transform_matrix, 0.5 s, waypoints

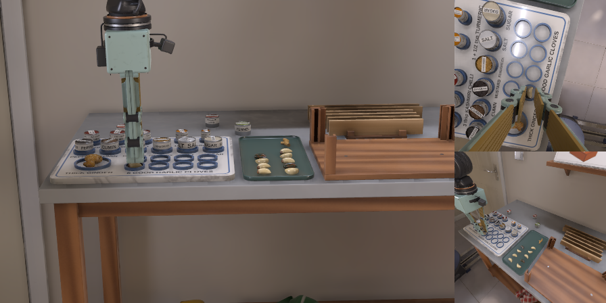R 383 -578 52, 0 -1 -100, -100 -7 0, 20. Camera -1025 -741 472, 96 -1 -29, -2 -100 -1
matrix: 0.067 -0.998 0.002 0.383 -0.998 -0.067 -0.005 -0.578 0.005 -0.001 -1.000 0.052; gripper: 0.020

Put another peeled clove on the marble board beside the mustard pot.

matrix: -0.040 -0.999 0.001 0.359 -0.999 0.040 -0.002 -0.767 0.002 -0.001 -1.000 0.064
